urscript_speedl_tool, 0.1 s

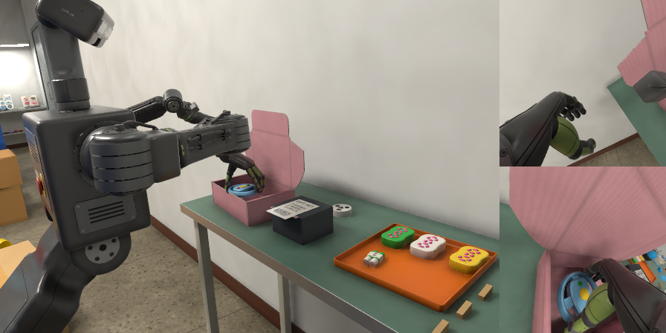R -46 381 1150, -1 100 -1, 99 1 -11, 96, tips 15 -12 123, 21 101 126, 4 99 125, -12 95 121, -28 97 106. L -155 269 1369, 14 98 11, -77 18 -61, 50, tips 15 -15 124, 21 -79 125, 4 -80 125, -12 -80 122, -27 -82 109. Base. Camera 435, -2 26 97, 100 8 0

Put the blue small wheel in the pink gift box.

speedl(in_tool([0.004, 0.006, 0.107, 0.00, 0.00, 0.00]), a=5) # right
rq_move(39) # right
set_thumb([0.000, 0.000, 0.000]) # right
set_index([0.000, 0.000, 0.000]) # right
set_middle([0.000, 0.000, 0.000]) # right
set_ring([0.000, 0.000, 0.000]) # right
set_little([0.000, 0.000, 0.000]) # right
speedl(in_tool([0.000, 0.000, 0.000, 0.00, 0.00, 0.00]), a=5) # left
rq_move(124) # left
set_thumb([0.000, 0.000, 0.000]) # left
set_index([0.000, 0.000, 0.000]) # left
set_middle([0.000, 0.000, 0.000]) # left
set_ring([0.000, 0.000, 0.000]) # left
set_little([0.000, 0.000, 0.000]) # left
set_base([0.000, 0.000, 0.00])
